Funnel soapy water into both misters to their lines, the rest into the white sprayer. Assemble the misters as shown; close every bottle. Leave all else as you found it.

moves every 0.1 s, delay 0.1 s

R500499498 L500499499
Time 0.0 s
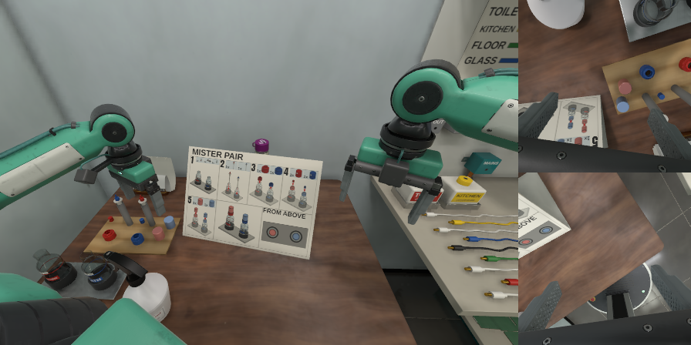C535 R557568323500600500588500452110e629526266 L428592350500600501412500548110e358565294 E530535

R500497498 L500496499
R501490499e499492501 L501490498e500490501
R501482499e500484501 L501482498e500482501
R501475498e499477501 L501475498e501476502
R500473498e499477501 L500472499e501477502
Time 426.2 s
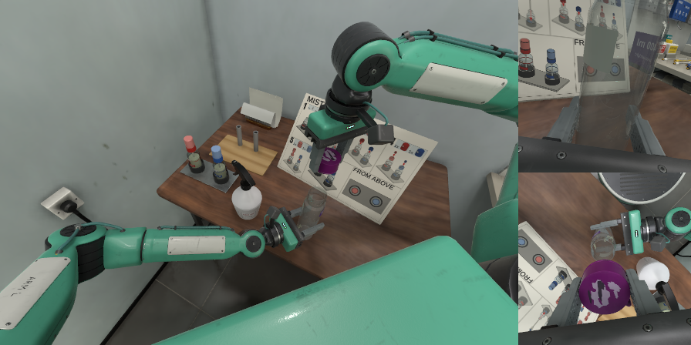C549 R537579329500600500410500457052e628543328 L544639332589510545545500411054e409606289 E482549

L499499499
hold
hold
hold
hold
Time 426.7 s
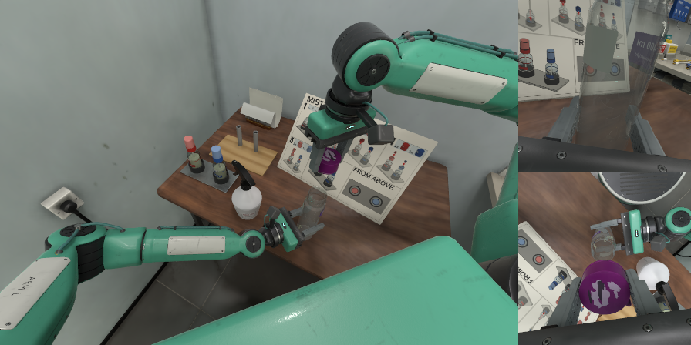C549 R537579329500600500410500457052e628543328 L544639332589510545545500411054e408606289 E482549

hold
hold
hold
hold
hold
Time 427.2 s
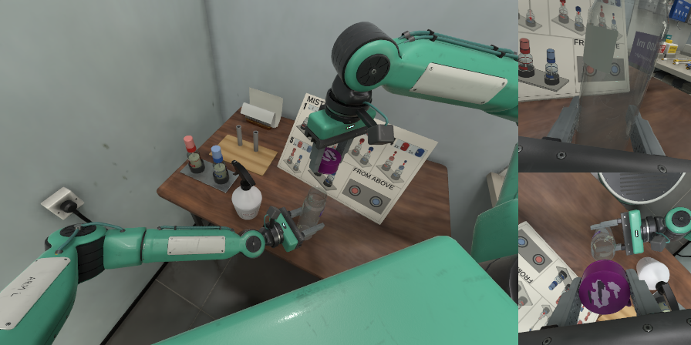C549 R537579329500600500410500457052e628543328 L544639332589510545545500411054e408606289 E482549

hold
hold
hold
hold
hold
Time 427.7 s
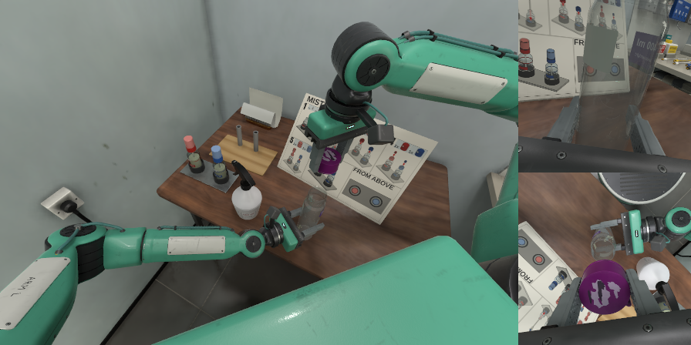C549 R537579329500600500410500457052e628543328 L544639332589510545545500411054e408606289 E482549

hold
hold
hold
R500514498
R501530498
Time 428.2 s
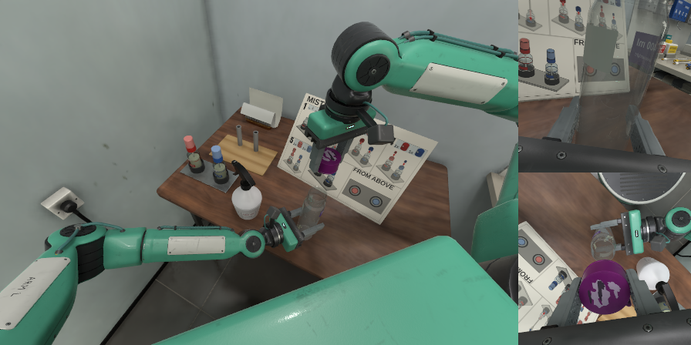C549 R537580329500600500410500457052e628543328 L544639332589510545545500411054e408606289 E482549

R502537498
R502534497
R501529497e504509496
R501523498e503506497
R500512499
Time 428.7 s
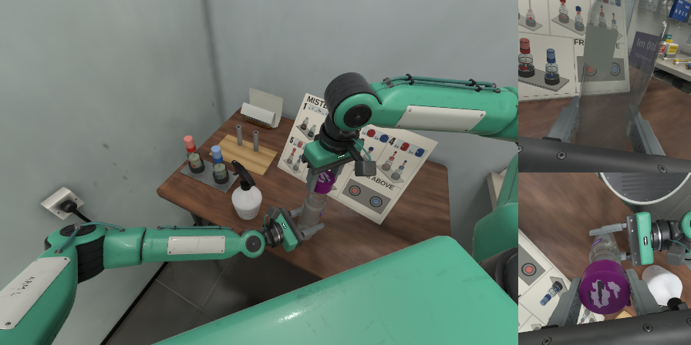C549 R538597328500600500410500457052e630550326 L544639332589510545545500411054e408606289 E482549

hold
hold
hold
hold
hold
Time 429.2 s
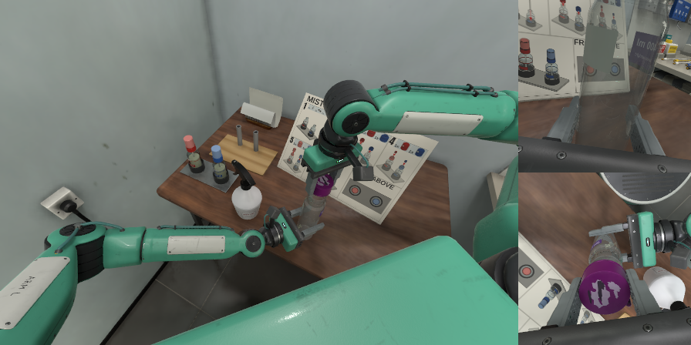C549 R538599329500600500410500457052e631550326 L544638332589510545545500411054e408605289 E482549

hold
hold
hold
hold
hold
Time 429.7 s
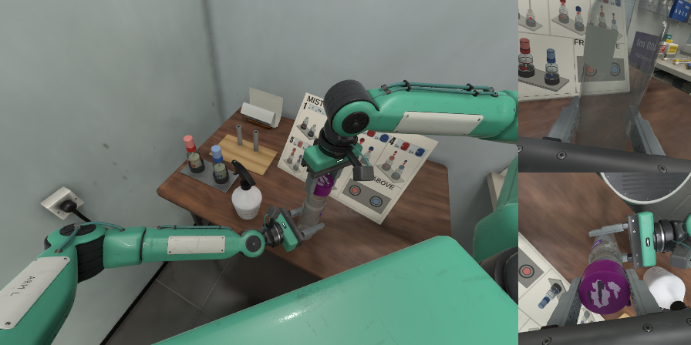C549 R538599329500600500410500457052e631550326 L544638332589510545545500411054e408605289 E482549

hold
hold
hold
hold
hold
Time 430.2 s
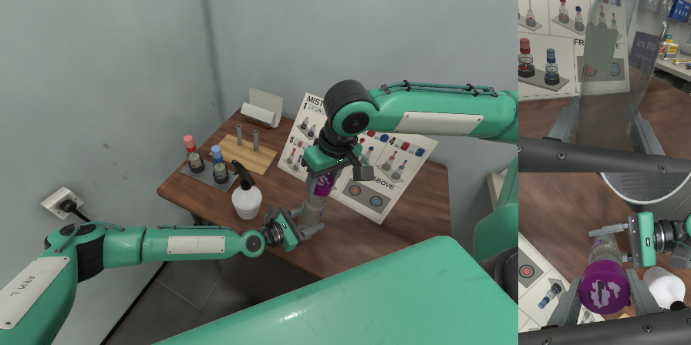C549 R538599329500600500410500457052e631550326 L544638332589510545545500411054e408605289 E482549

hold
hold
hold
hold
hold
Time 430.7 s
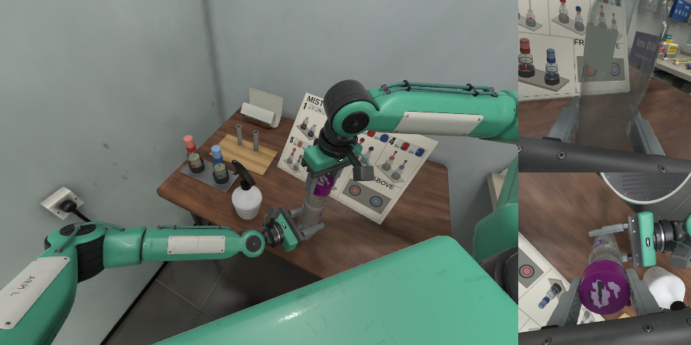C549 R538599329500600500410500457052e631550326 L544638332589510545545500411054e408605289 E482549

hold
hold
hold
hold
hold
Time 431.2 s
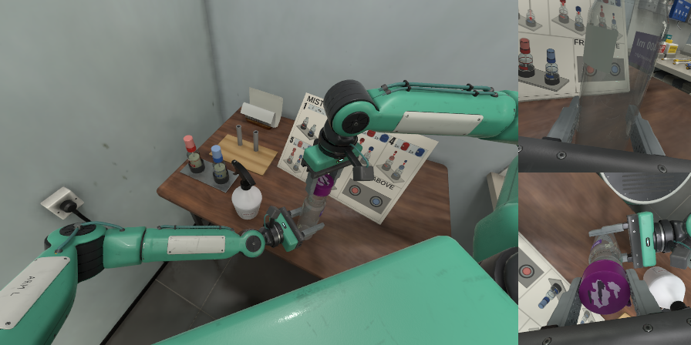C549 R538599329500600500410500457052e631550326 L544638332589510545545500411054e408605289 E482549

hold
hold
hold
hold
hold
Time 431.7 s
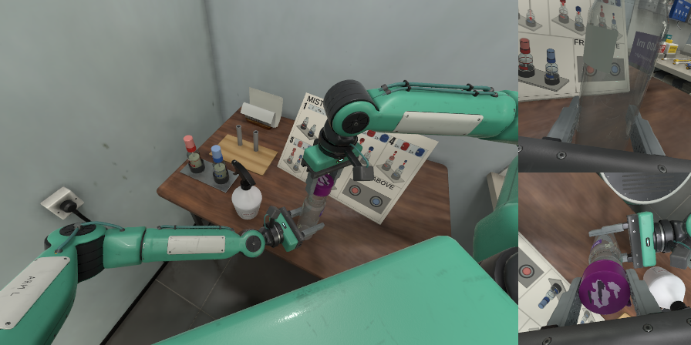C549 R538599329500600500410500457052e631550326 L544638332589510545545500411054e408605289 E482549

hold
hold
hold
hold
hold
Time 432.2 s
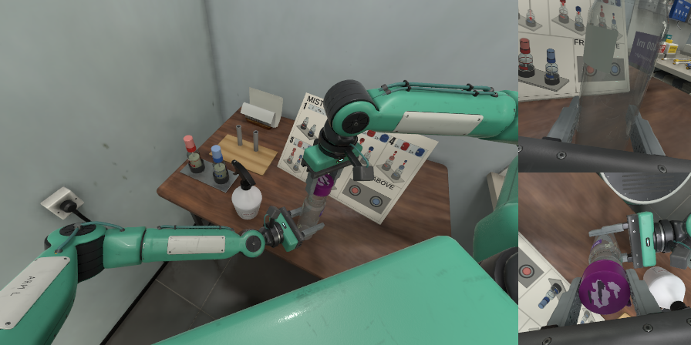C549 R538599329500600500410500457052e631550326 L544638332589510545545500411054e408605289 E482549

R499506498
R498513498
R499514498
R499510499
hold
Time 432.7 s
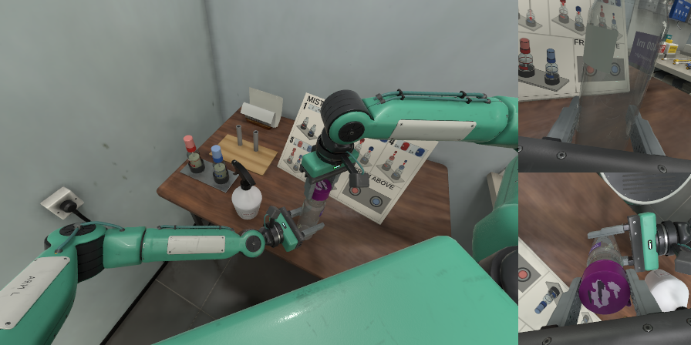C549 R538603328500600500410500457052e631552326 L544638332589510545545500411054e408605289 E482549

hold
hold
hold
hold
hold
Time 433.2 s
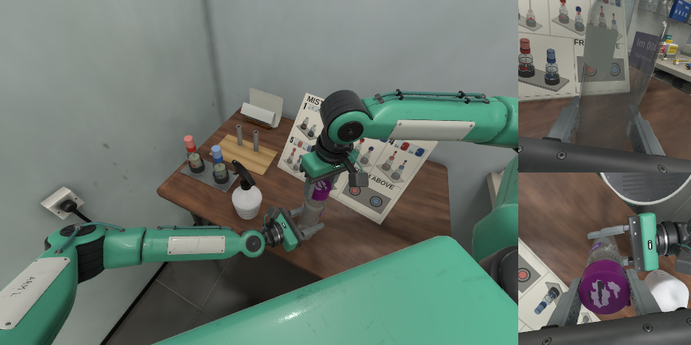C549 R538603329500600499410500457052e631552326 L544638332589510545545500411054e409606289 E482549

R500499499
R500495499
R499495499
hold
R498500499
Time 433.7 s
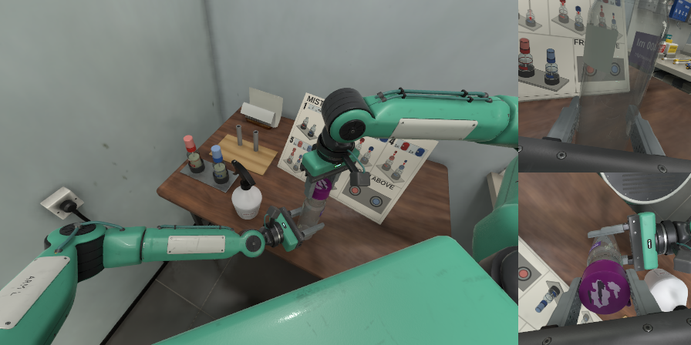C549 R538602328500600500410500457052e631552326 L544638332589510545545500411054e408605289 E482549

R499503499
R499505499
R499504498
R499504498
hold
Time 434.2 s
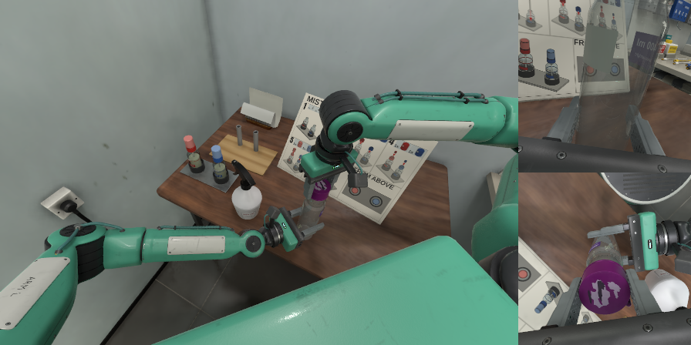C549 R538603329500600500410500457052e630552327 L544638332589510545545500411054e408606289 E482549

hold
hold
hold
R499499499
R499496499
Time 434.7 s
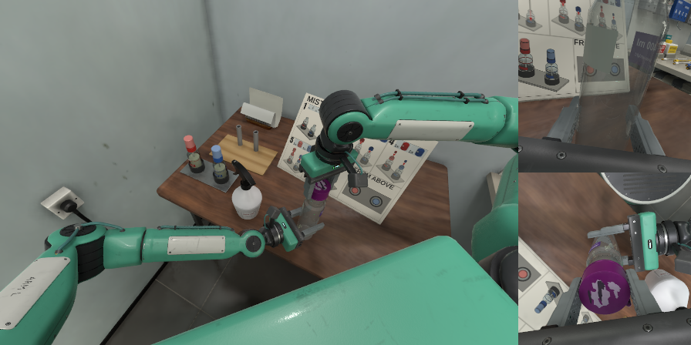C549 R538603329500600500410500457052e630552327 L544638332589510545545500411054e409606289 E482549

R500495499
hold
R500500498
R499503498
R499505498
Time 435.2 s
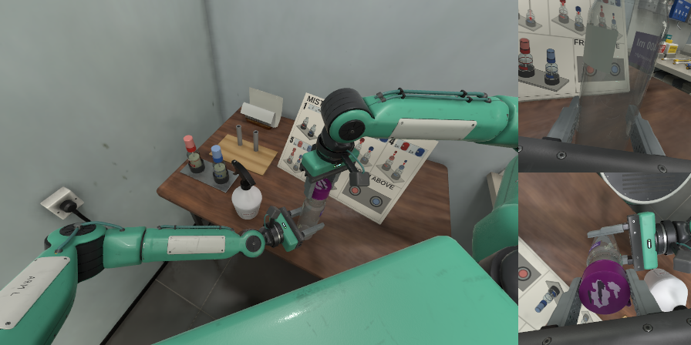C549 R538603328500600500410500457052e631552326 L544638332589510545545500411054e408605289 E482549

R499504499
R500504499
hold
hold
hold
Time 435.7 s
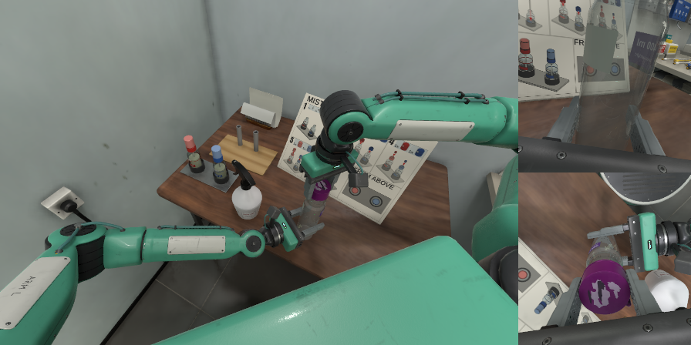C549 R538603328500600500410500457052e630552326 L544638332589510545545500411054e409605289 E482549

R500503500
R501502500
R501502501
R499502501
R498502500
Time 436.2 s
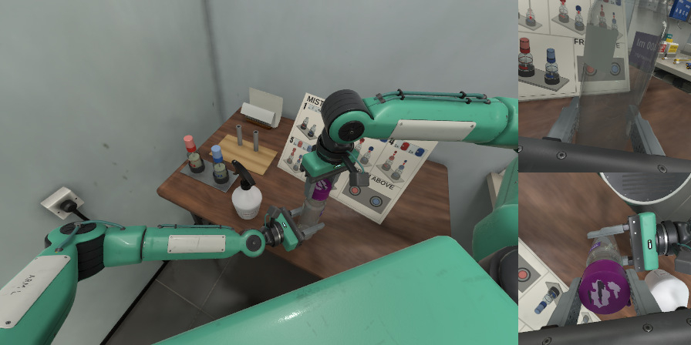C549 R538603329499600500410499457052e631552326 L544638332589510545545500411054e409605290 E482549

R497502500
R498502499
R498502498
R498502497
R498502497
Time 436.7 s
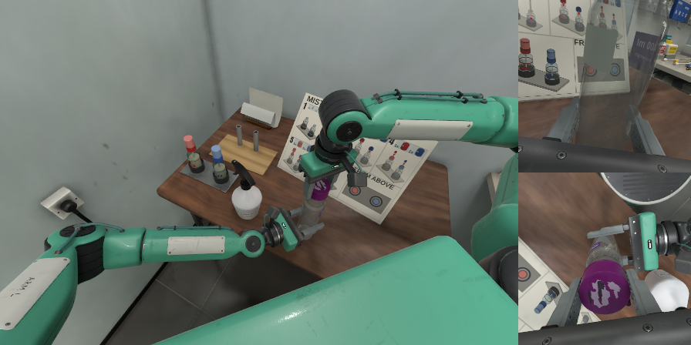C549 R538603329500600500410500457052e630552327 L544638332589509545545500411054e408606289 E482549

R499502497
R500502497
R501502498
R502502498
R502502499
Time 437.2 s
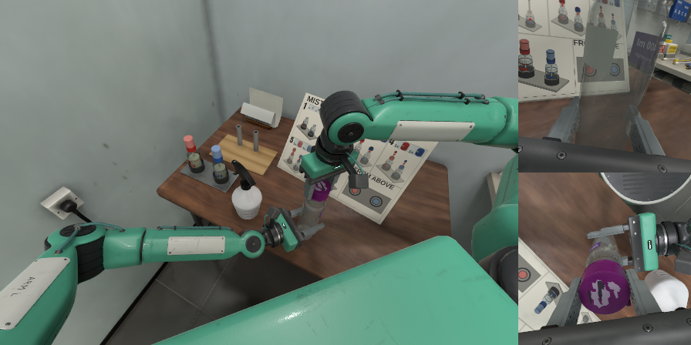C549 R538603328500600500410500457052e630552326 L544638332589510545545500411054e408606289 E482549

R501502500
R500502501
hold
R499502500
R499502499
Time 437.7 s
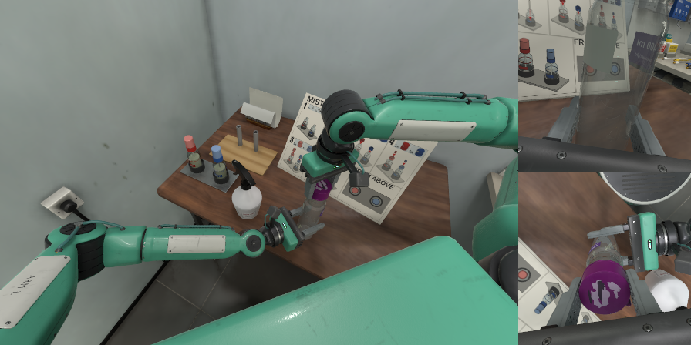C549 R538603329500600500410500457052e631552326 L544638332589510545545500411054e409605290 E482549

R499502498
hold
R499502499
hold
hold
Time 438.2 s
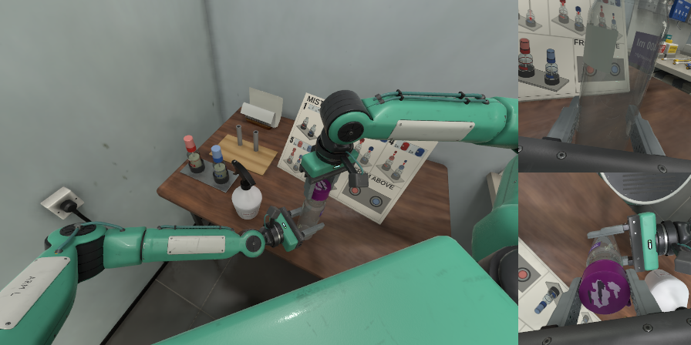C549 R538603328500600500410500457052e630552326 L544638332589510545545500411054e409605289 E482549

R499503499
hold
R500504499
hold
hold
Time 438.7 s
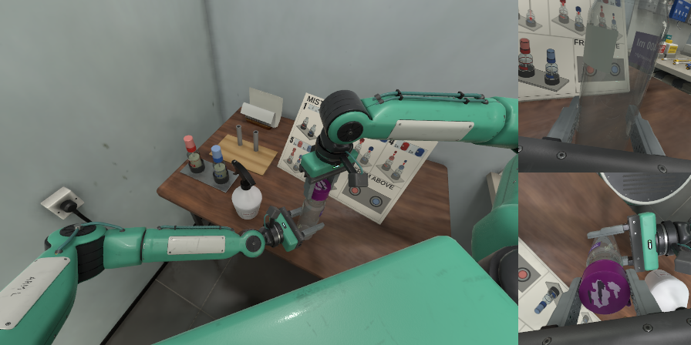C549 R538603329500600500410500457052e630553327 L544638332589510545545500411054e409606289 E482549

hold
R501503500
R502502501
R501502502
R499502502
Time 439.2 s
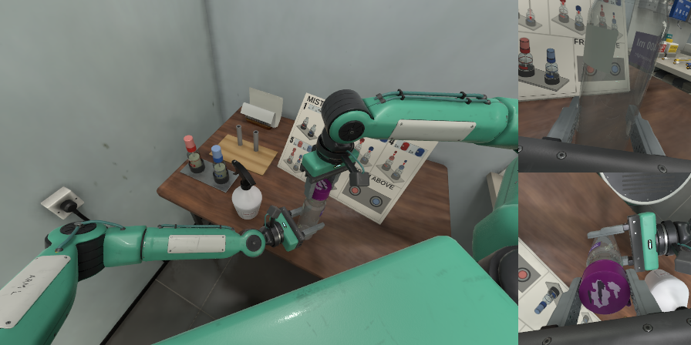C549 R538603329499600500410499457052e631552326 L544638332589511545545500411054e409605290 E482549

R497502501
R496502500
R496502499
R496502497
R497502496
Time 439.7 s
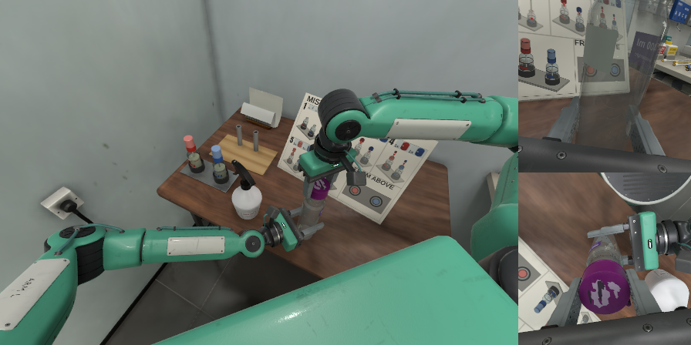C549 R537603329501600500410500456052e629553327 L544638332589509545545499411054e408606288 E482549

R498502495
R500502495
R501502496
R503502497
R503502498
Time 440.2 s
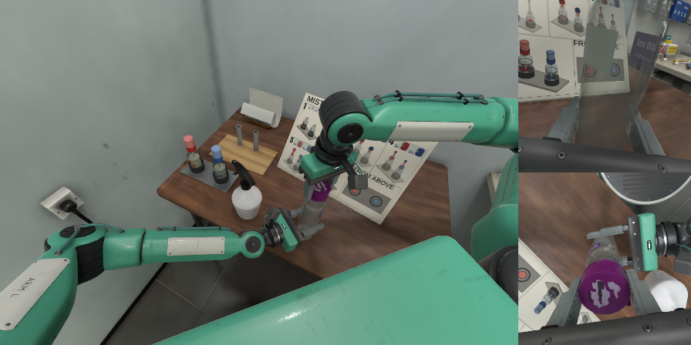C549 R538603328500600500410500456052e630553327 L544638332589509545545501411054e408606289 E482549

R503502500
R502502501
R502502503
R500502503
R499502501
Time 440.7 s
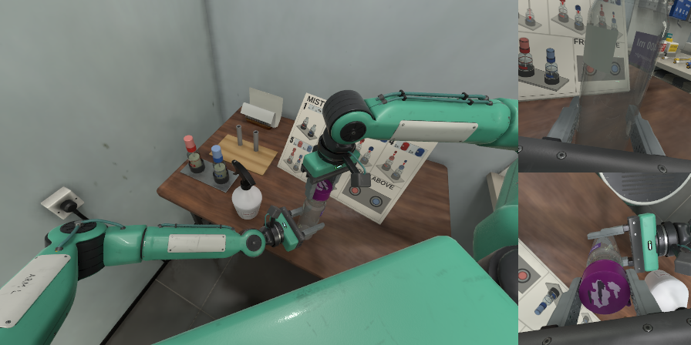C549 R539603329499600499410499457052e632553325 L544638332589511545545500411054e409604290 E482549

R497502499
hold
Re500496501
hold
hold
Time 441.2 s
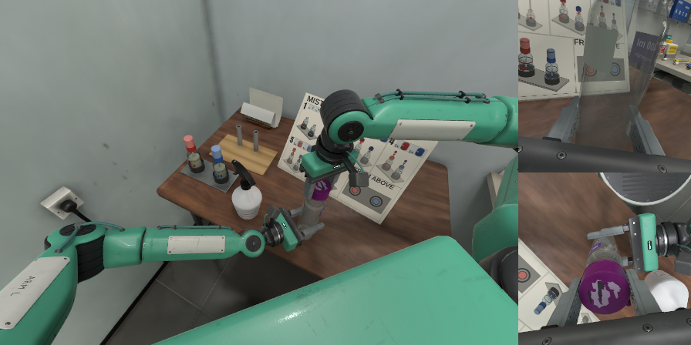C549 R538603328500600499410500456052e630552326 L544638332589510545545500411054e408605289 E482549

hold
R499503500
hold
hold
hold
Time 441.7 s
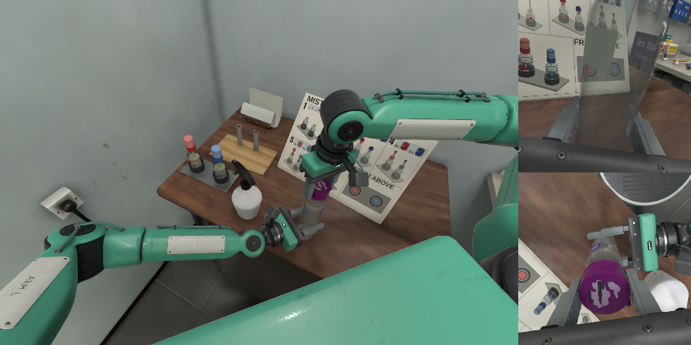C549 R538603328500600499410500456052e630551326 L544638332589510545545500411054e408605289 E482549

hold
hold
hold
hold
hold
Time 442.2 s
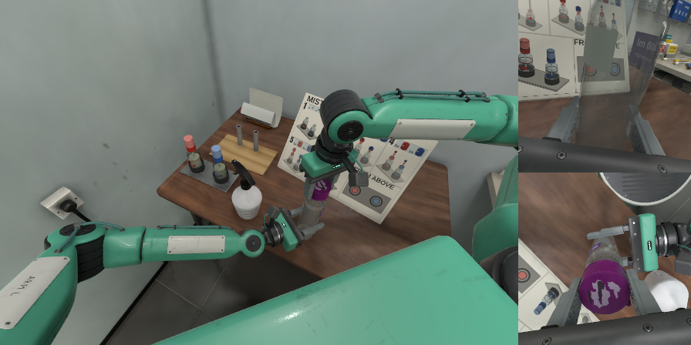C549 R538603328500600499410500456052e630551326 L544638332589510545545500411054e408605289 E482549

hold
hold
hold
hold
hold
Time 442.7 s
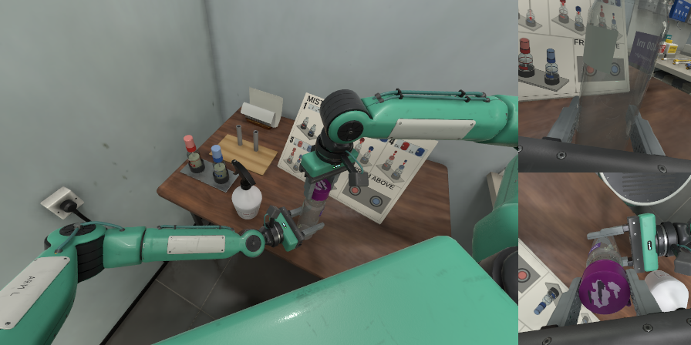C549 R538603328500600499410500456052e630551326 L544638332589510545545500411054e408605289 E482549

hold
hold
hold
hold
hold
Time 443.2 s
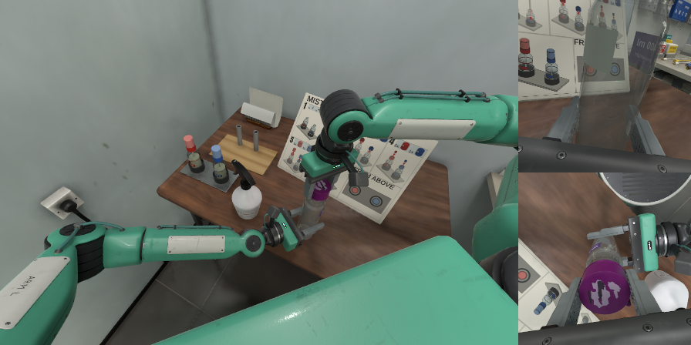C549 R538603328500600499410500456052e630551326 L544638332589510545545500411054e408605289 E482549

hold
hold
hold
hold
hold
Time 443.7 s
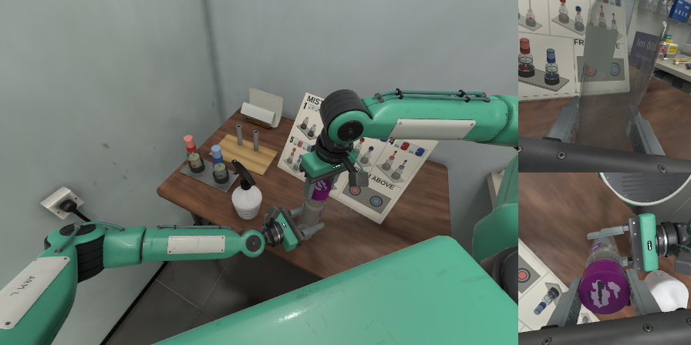C549 R538603328500600499410500456052e630551326 L544638332589510545545500411054e408605289 E482549

hold
hold
hold
hold
hold
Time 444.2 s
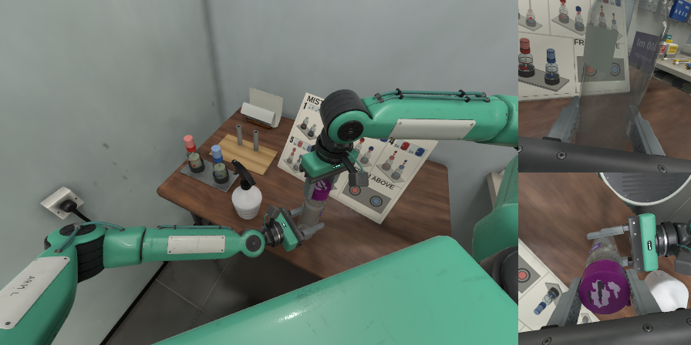C549 R538603328500600499410500456052e630551326 L544638332589510545545500411054e408605289 E482549

hold
hold
hold
hold
hold
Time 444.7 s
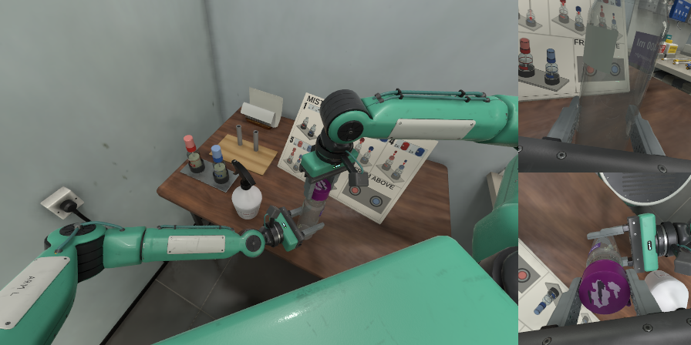C549 R538603328500600499410500456052e630551326 L544638332589510545545500411054e408605289 E482549

hold
hold
hold
hold
hold
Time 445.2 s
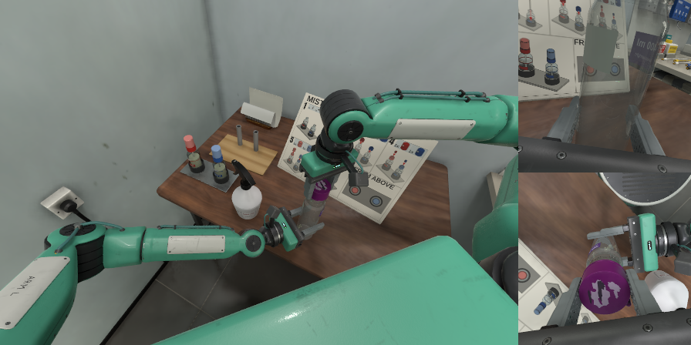C549 R538603328500600499410500456052e630551326 L544638332589510545545500411054e408605289 E482549

hold
hold
hold
hold
hold
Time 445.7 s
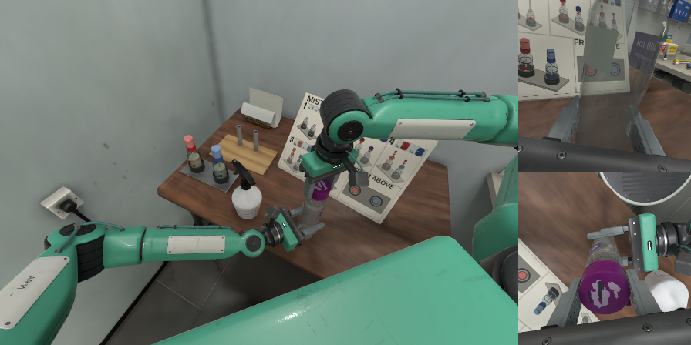C549 R538603328500600499410500456052e630551326 L544638332589510545545500411054e408605289 E482549

hold
hold
hold
R499500499
R499497499
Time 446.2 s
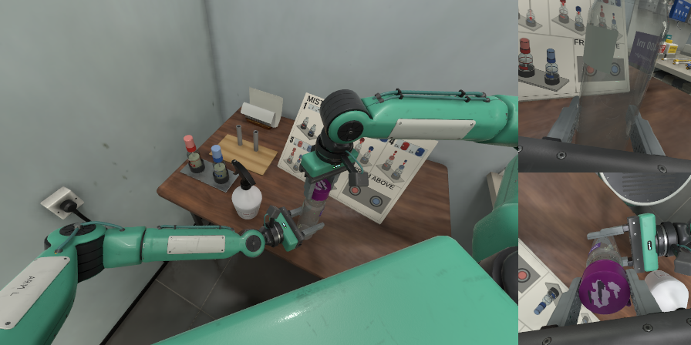C549 R538603328500600499410500456052e630551326 L544638332589510545545500411054e408605289 E482549

R499495498
R500495496
R500497496
hold
hold
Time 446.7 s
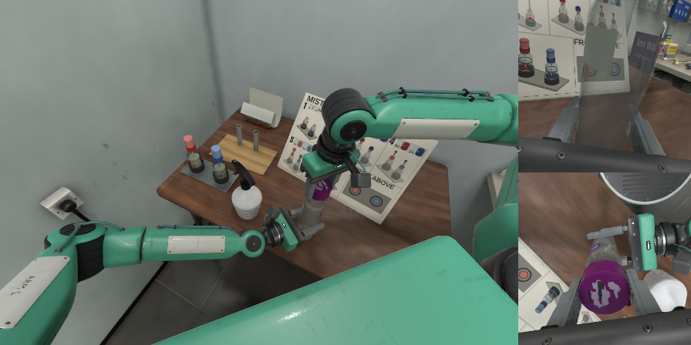C549 R538602327500600500410500457052e631551326 L544638332589510545545500411054e408605289 E482549

hold
hold
hold
hold
R499502499
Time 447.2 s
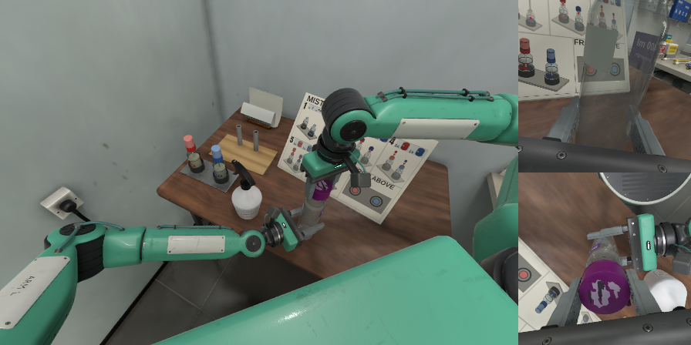C549 R538602327500600500410500457052e631551326 L544638332589510545545500411054e408605289 E482549

R499504498
R499506498
R500505499
R500503499
hold
